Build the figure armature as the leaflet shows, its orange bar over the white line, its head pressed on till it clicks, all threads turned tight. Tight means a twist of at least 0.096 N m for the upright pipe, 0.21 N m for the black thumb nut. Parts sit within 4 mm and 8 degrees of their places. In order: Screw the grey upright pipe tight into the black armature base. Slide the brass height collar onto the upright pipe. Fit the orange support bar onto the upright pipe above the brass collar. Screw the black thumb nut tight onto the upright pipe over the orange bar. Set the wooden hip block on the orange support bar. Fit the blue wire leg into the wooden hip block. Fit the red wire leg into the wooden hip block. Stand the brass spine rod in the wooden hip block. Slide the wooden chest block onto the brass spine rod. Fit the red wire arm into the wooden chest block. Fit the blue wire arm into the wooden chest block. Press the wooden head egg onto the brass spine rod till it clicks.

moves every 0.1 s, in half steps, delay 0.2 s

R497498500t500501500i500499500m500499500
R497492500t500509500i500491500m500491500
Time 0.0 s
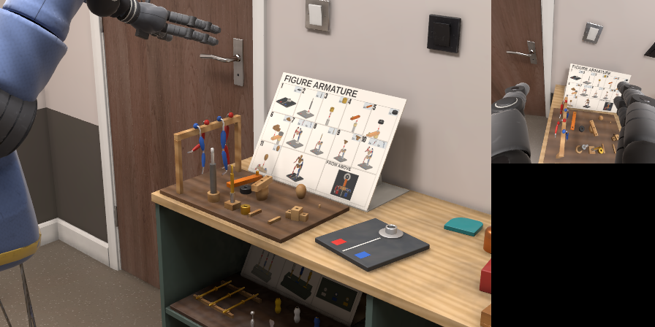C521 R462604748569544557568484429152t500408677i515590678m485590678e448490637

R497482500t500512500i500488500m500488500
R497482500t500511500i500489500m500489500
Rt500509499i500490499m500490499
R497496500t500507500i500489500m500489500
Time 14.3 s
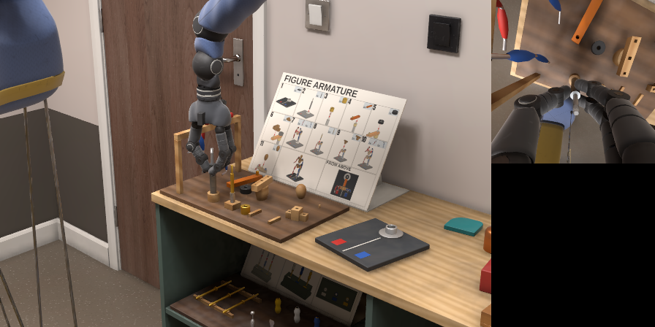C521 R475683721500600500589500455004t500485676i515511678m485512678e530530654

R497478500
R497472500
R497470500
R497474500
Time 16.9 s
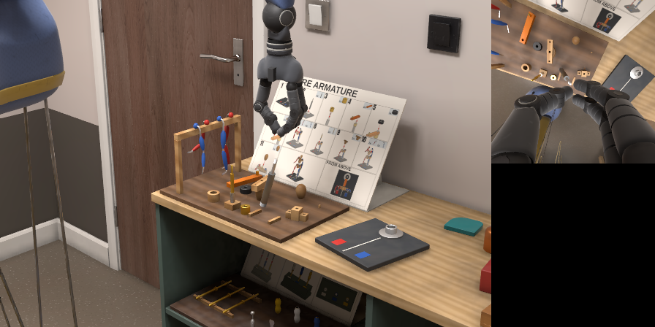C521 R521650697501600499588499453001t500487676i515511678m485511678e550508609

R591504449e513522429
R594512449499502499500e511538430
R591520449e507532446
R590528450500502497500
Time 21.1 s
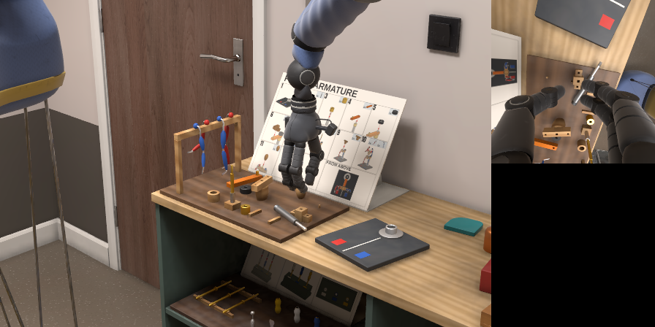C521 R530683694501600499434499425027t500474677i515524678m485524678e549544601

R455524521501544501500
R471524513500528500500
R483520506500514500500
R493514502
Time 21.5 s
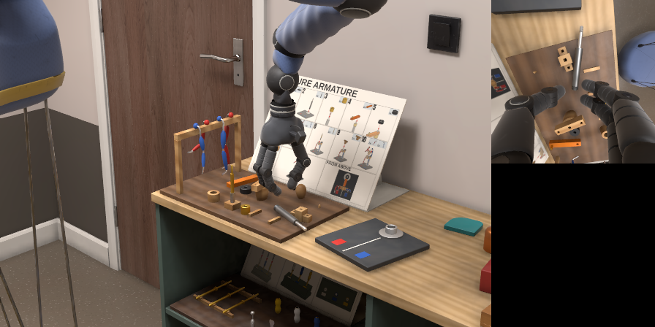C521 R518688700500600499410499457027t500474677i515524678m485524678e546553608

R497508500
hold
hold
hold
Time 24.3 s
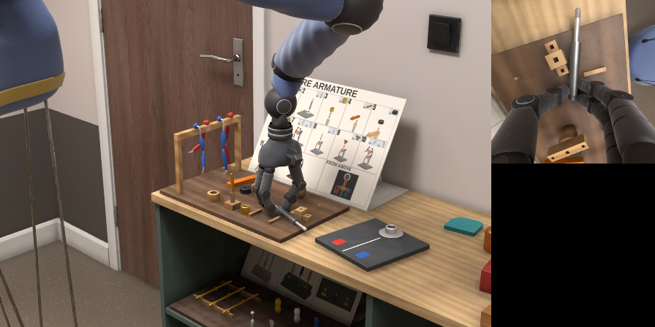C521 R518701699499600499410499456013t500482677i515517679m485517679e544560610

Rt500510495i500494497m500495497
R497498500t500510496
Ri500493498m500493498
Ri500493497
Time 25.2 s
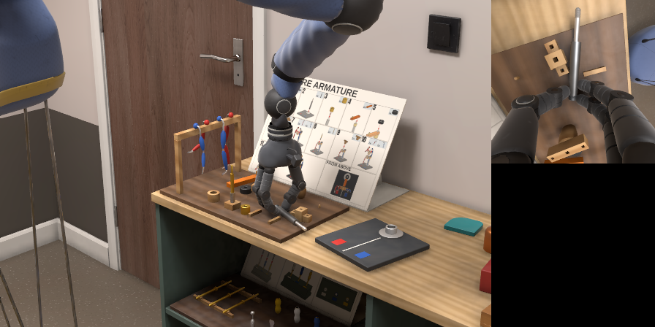C521 R518701699499600499410499456011t500483676i515516678m485517678e544560610

R482496530
R482496530
R484496526
R488496519
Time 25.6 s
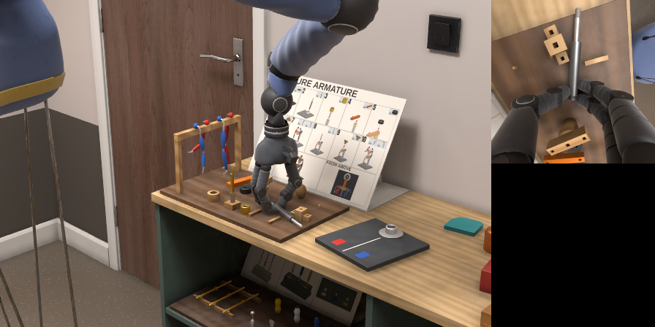C521 R515701704499600499410499456011t500483676i515516678m485517678e542561614

R493496510
R496496504
hold
hold
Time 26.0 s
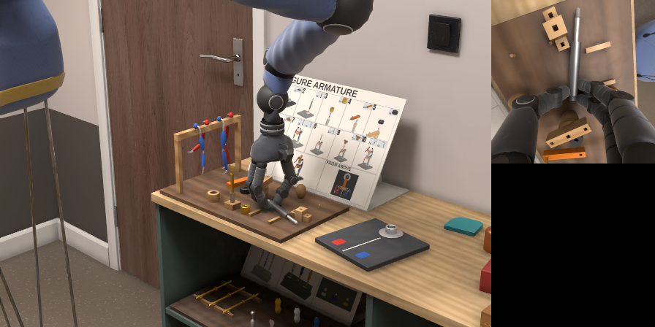C521 R513701708499600499410499457011t500483676i515516678m485517678e540561618

hold
R497498500
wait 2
Rt500507498i500495498m500495498
Rt500502499i500498499m500498499
Rt500499500i500501500m500501500
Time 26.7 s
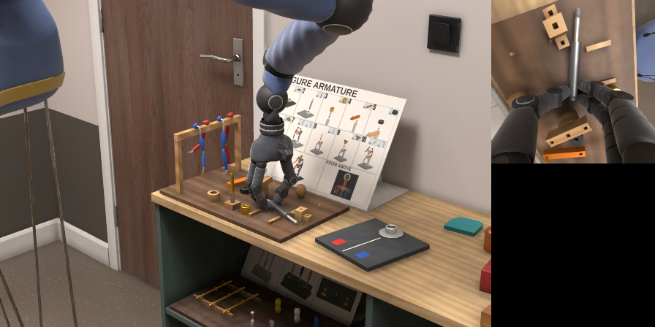C521 R513701709499600499410499456011t500483676i515516678m485517678e540562618

Rt500498500i500502500m500502500
Rt500497500i500503500m500504500
Rt500496500i500504500m500504500
Rt500496500
hold
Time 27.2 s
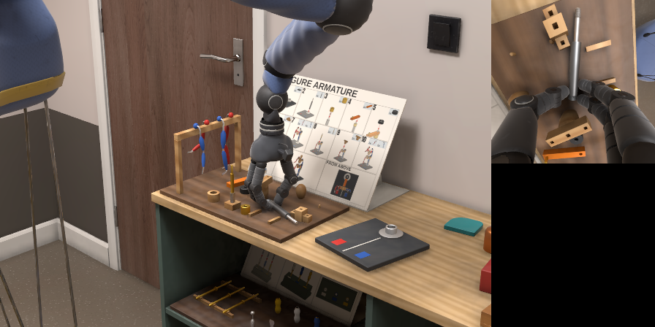C521 R513701709499600499410499456015t500481677i515518678m485519678e540562618

Rt500497500
R497496500
R499496499
R503496491
R507496481t500501500
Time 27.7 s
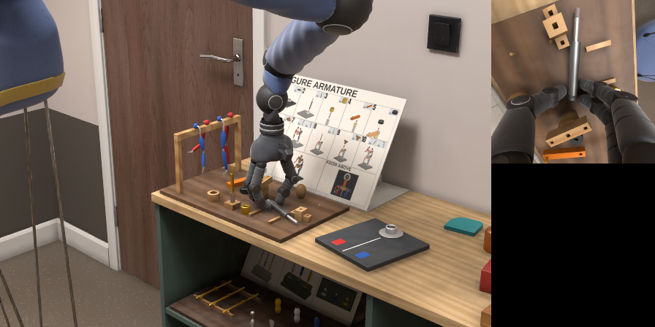C521 R513701709499600499410499456023t500476676i515522678m485522678e540562618

R509496473
R512496470
R512498470
R512498473
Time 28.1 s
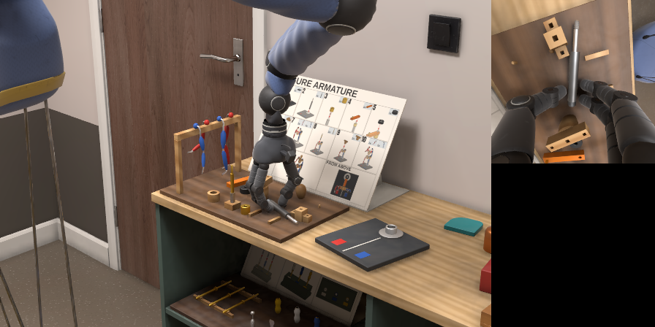C521 R515701705499600499410499456022t500477676i515522678m485522678e542561615

R508500480
R503500489
hold
R499498496500500500500t500499500
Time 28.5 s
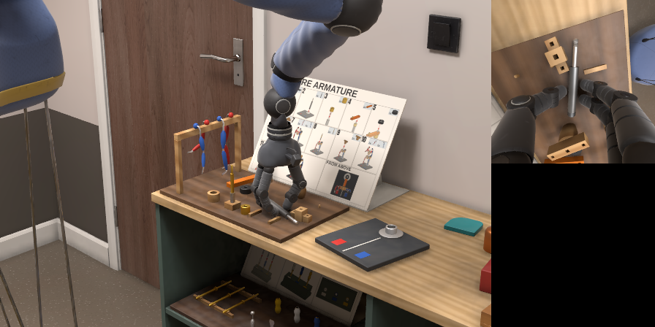C521 R517701700499600499410499456022t500477676i515522678m485522678e543560610

R499498499
hold
hold
Rt500504500i500495500m500495500
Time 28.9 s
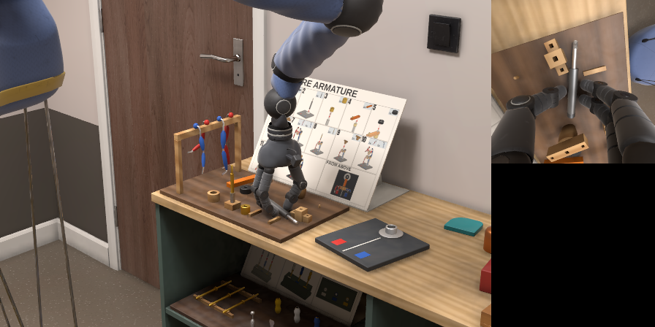C521 R517701700499600499410499456022t500477676i515522678m485522678e543560609

hold
Ri500495500m500495500
Rt500504500i500495500m500495500
Rt500504500i500495500m500495500
Rt500500501i500499500m500499500
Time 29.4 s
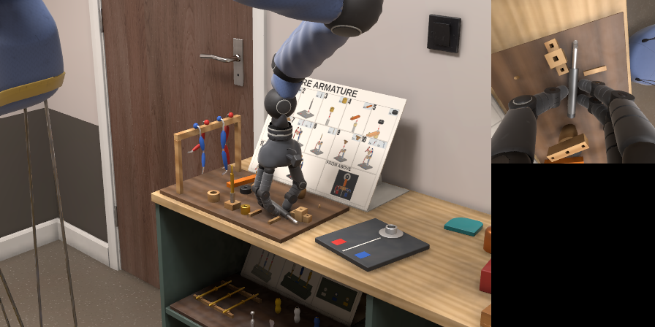C521 R517701700499600499410499456015t500480676i515517678m485518678e543560609

Rt500506498i500495498m500495498
Rt500512495i500491496m500491496
Rt500517492i500487494m500487494
hold
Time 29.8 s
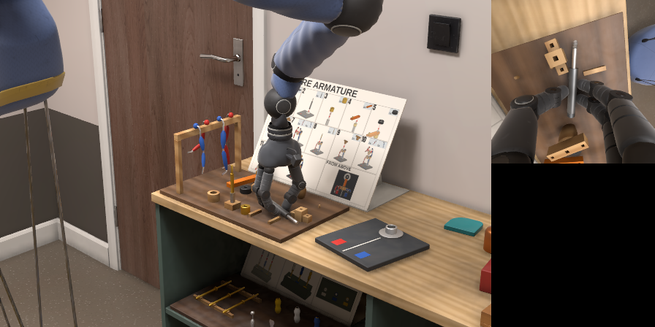C521 R517701700499600499410499456013t500481677i515516679m485516679e543560609

Rt500517493i500487495m500487495
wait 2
R497492500
R497484500
R497476500
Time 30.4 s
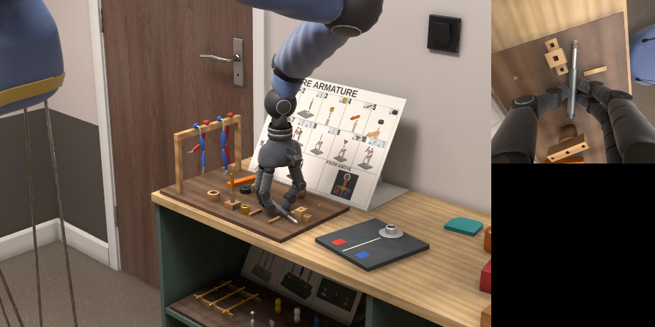C521 R517701700499600499410499456010t500482676i515515678m485515678e543560609

R499470499e506482497
R497464500e507478498
R497460500
R496470499
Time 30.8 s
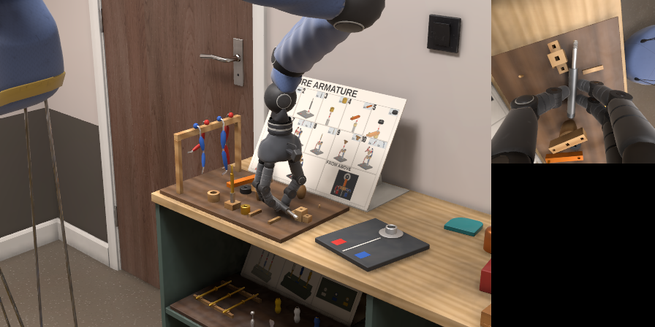C521 R518697699499600500410499456010t500483676i515515678m485515678e544558609

R497476500
hold
hold
R497496500
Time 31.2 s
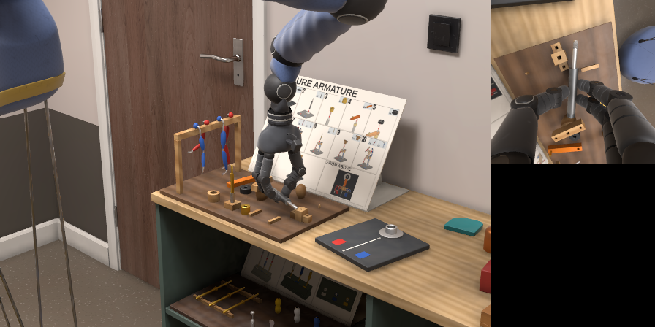C521 R517691699499600499410499456010t500483676i515515678m485515678e546555608

hold
hold
hold
R503468497504510499500
R510440493508522497500
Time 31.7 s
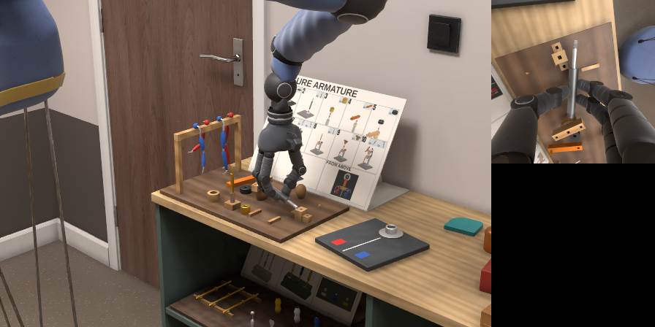C521 R517691700499600499410499456010t500483676i515515678m485515678e546555608

R520440485514536497500
R524460481518548498500
R531480480524558498500
R535490478525564499500e508506405
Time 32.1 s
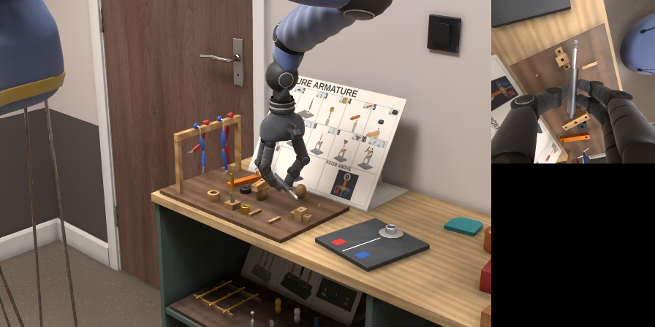C521 R520683698501600505405502470010t500483676i515515678m485515678e548551600

R536494477528566502500e504508401
R536492479531566505500e501510395
R536494477534566508500e495514393
R535494478536566512500e492512393
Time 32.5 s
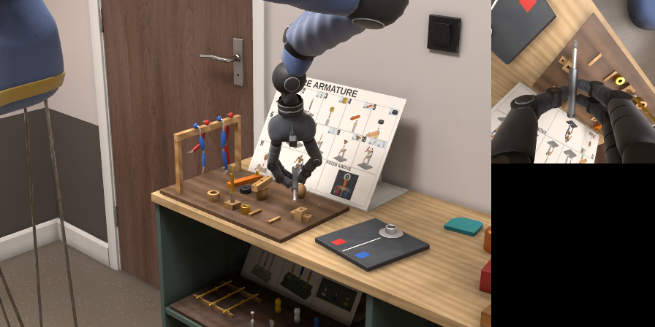C521 R527680695507598520401504515010t500483676i515515678m485515678e550552581

R535494475536564515500e488512397
R536496477537562516500e485510400
R536496477540560519500e483508406
R535496478540558522500
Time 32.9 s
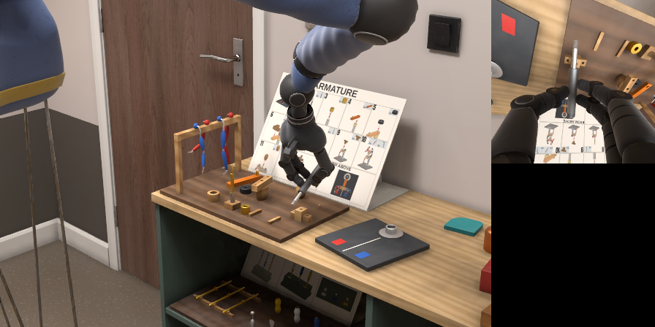C521 R536679691514592537419488558010t500483676i515515678m485515678e548554561

R536496477540556525500
R536496477543556527500
R536496477544554529500
R535496478544552532500
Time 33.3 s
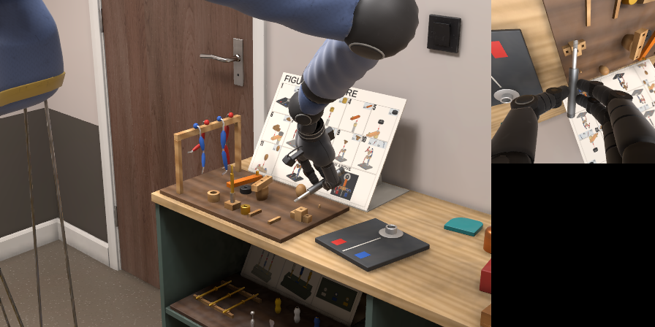C521 R545679686521581555459456580010t500483676i515515678m485515678e544556540

R535496478546548533500
R538496478546546536500e482512461
R538496478547544537500e484512468
R535496478547542540500e484518473
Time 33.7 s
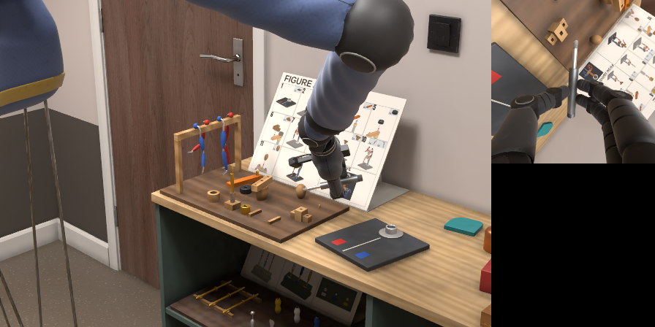C521 R553678682527567569502428569010t500483676i515515678m485515678e540558529

R536498477547538540500e483526478
R535498478549536541500e483530483
R536496479549532544500e483534489
R536498479550530546500e483538492
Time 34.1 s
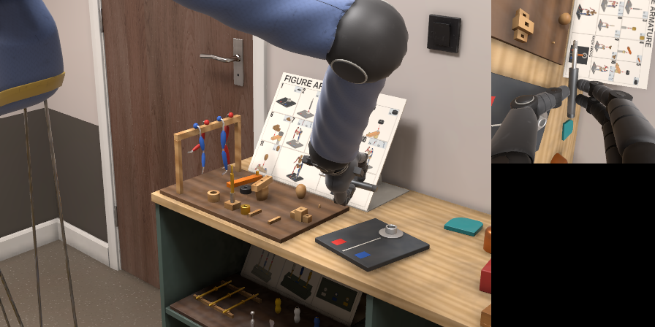C521 R560678678531554579538417542010t500483676i515515678m485515678e537561525

R536498479549528547500e482544496
R535496481550524548500e480548500
R535496481550520548500e479550505
R535496481552518550500e476558508
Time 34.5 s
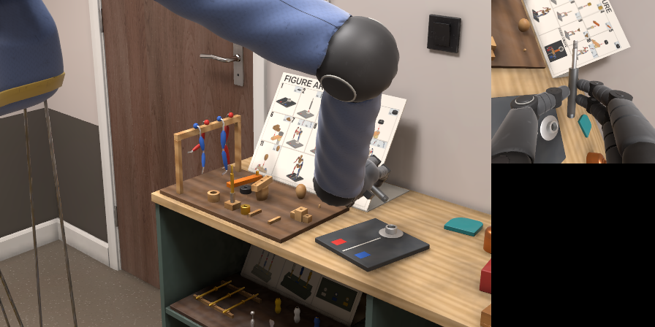C521 R569677674535534588573431498010t500483676i515515678m485515678e533569523

R535498481551516551500e473562508
R535498481549512550500e472566512
R529504484545508543500e472566518
R525512485538506536500e471568522
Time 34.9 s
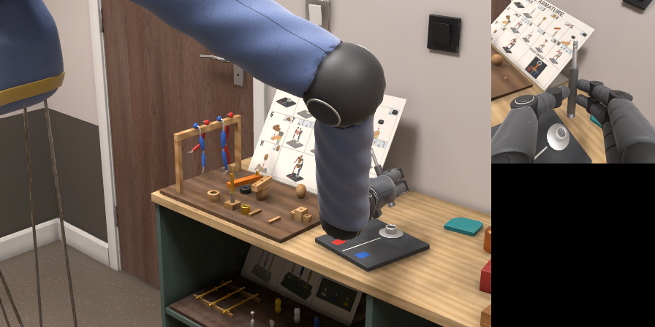C521 R576676670536517592589463472010t500483676i515515678m485515678e529577523

R515522490526504525500e472564523
R510528496516502515500e475556526
R501530499507502507500e479546522
R500526500504502501500e485536522
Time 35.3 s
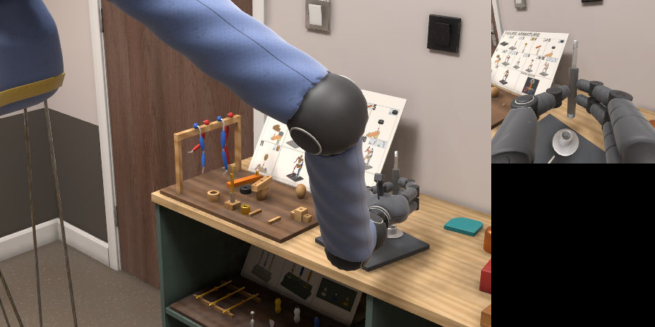C521 R582679667537502593593497463010t500483676i515515678m485515678e524588526

R497518500
R497510500
hold
hold
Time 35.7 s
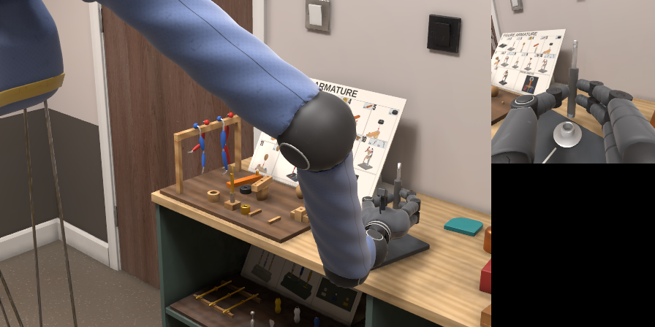C521 R583685667538500593593502462010t500483676i515515678m485515678e522595530

hold
hold
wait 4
R491494492
R486492483499498501500
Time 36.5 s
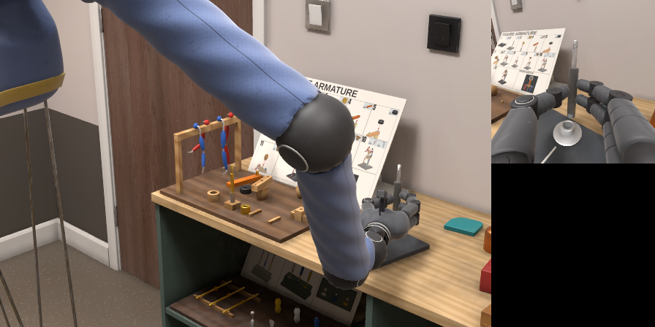C521 R583686667538500593592501462010t500483676i515515678m485515678e521595530

R483494481
R486498483
R490506490500498500500
R496508496
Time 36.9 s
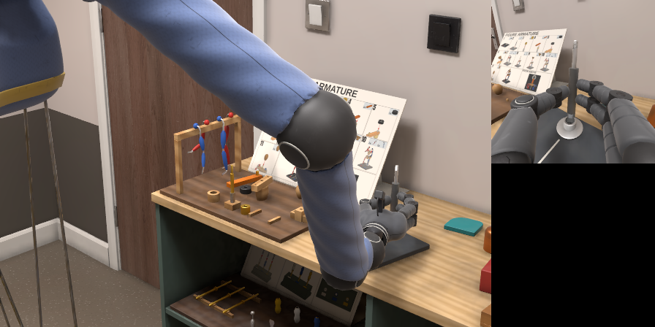C521 R580686664537501593593502463010t500483676i515515678m485515678e521594527

R497510500
R497510500
R497508500
hold
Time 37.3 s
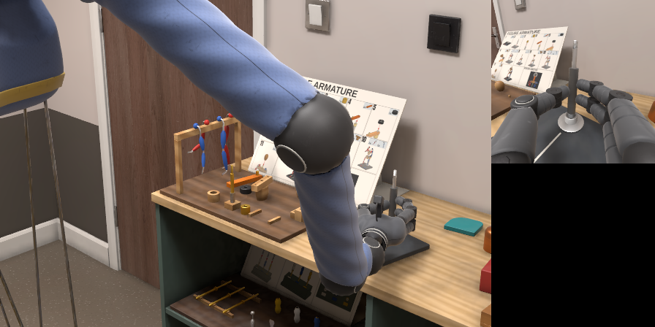C521 R580688663536501593593502464010t500483676i515515678m485515678e520595528

R496500499
hold
hold
hold
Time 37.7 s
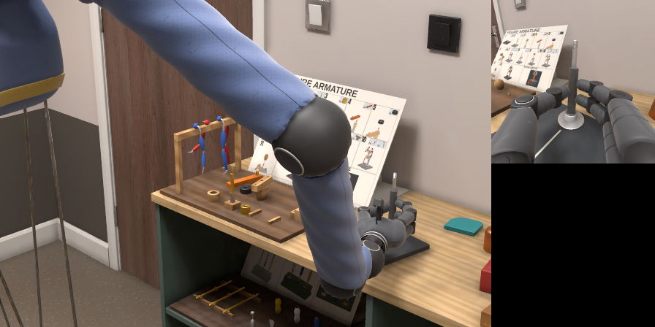C521 R580689663536501593593502464009t500483676i515515678m485515678e520597529

hold
R496498499500510500500
R494498500500520500500
R492498503500528500500
R492498503500534500500e480528509
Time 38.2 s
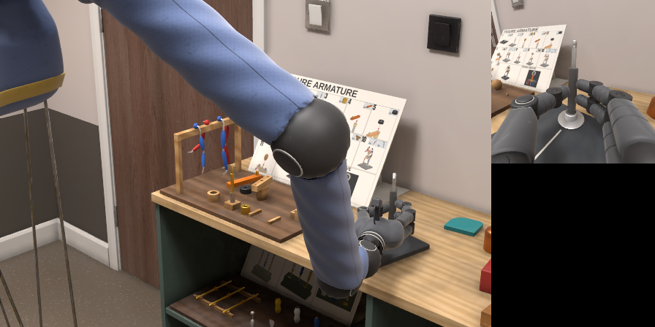C521 R580690663541501591591502459009t500483676i515514678m485515678e519597528

R492500503500536500500e478534515
R492500503499536499500
R492500503499530499500
R493500502500520500500
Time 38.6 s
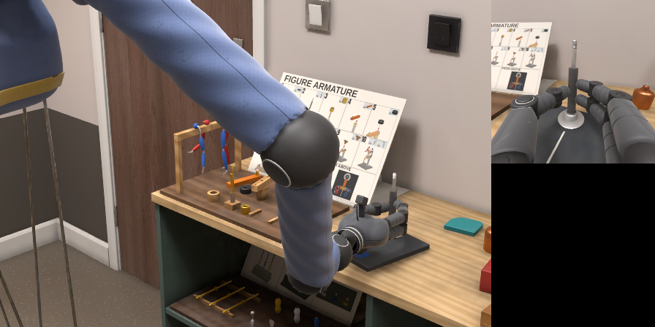C521 R579690664563501578578502437009t500483676i515514678m485515678e515603530

R496500499500510500500
R496500499500504500500
hold
hold
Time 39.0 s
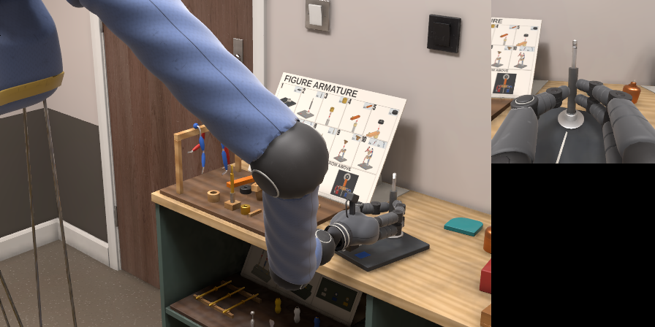C521 R579690664570501572572502430009t500483676i515514678m485515678e512607531

hold
Rt500508497i500494498m500493498
Rt500499500i500499500m500499500
Rt500498500i500501500m500501500
Rt500497500i500503500m500503500
Rt500497500i500504500m500504500
Rt500493500i500508500m500508500
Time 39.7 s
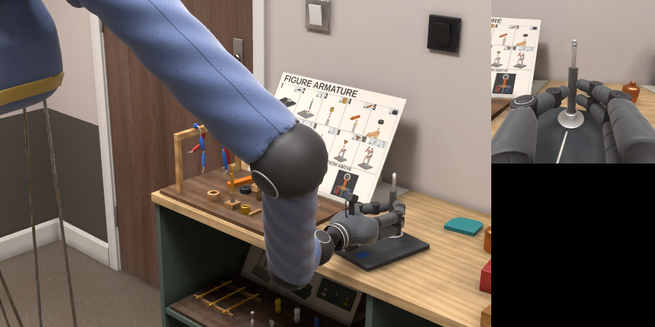C521 R578690664570501571571502430012t500481676i515515678m485516678e512607531

Rt500495500i500507500
hold
Ri500503500
Rm500501500
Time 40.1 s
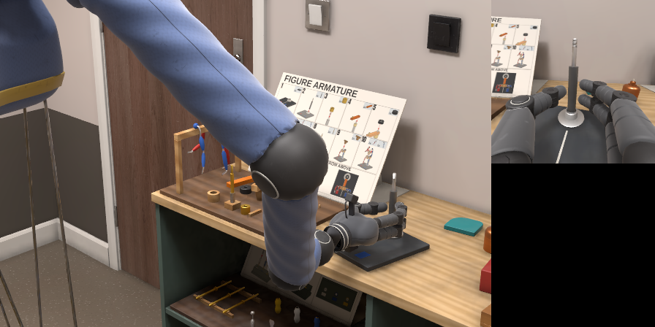C521 R578690664570501572572502430025t500475676i515522678m485523678e512607531

hold
R499496499
R496494496
R491492495499500499500
R486488489497500497500
R480480481493500496500t500499500
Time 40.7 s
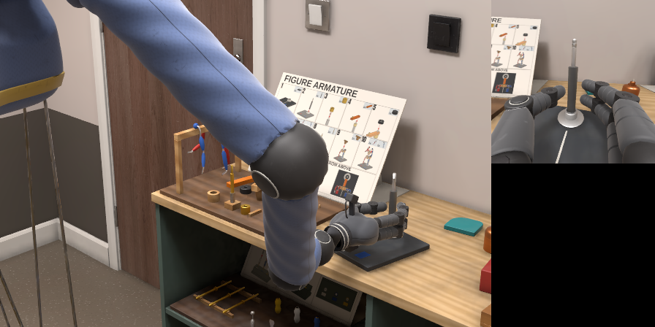C521 R578690664570501572572502430027t500475676i515524678m485524678e512607531

R475470476486500492500
R477456478473500482500e526450470
R481448485460498473500e538436472
R491442495448494467500
